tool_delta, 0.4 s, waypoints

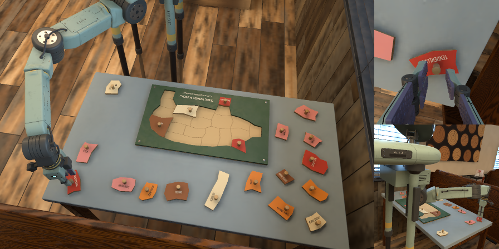R -426 1011 380, 0 100 0, 16 0 -99, 28. Base. Camera 1069, 0 86 51, 100 0 0

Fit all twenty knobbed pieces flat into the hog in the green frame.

R500500523500500500495 B500500500
